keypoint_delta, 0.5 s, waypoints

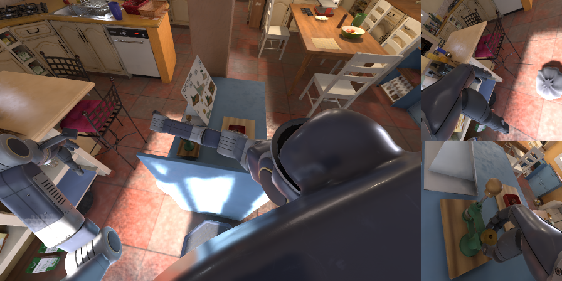R -130 669 484, 0 100 0, 74 0 67, 28, tips 16 25 124, 24 68 125, 6 68 125, -10 43 56, -22 42 51. L -451 454 233, 0 100 0, 58 0 -81, 96, tips 15 12 123, 21 -106 124, 4 -106 125, -13 -107 122, -28 -104 102. Base. Head -36 56. Camera 1663, 0 83 56, 100 0 0

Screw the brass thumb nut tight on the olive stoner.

R501499500511500510489500490t501516496i498492498m499494498r500500500l501499501 L501500499500499501500499501 B500500500 E500500
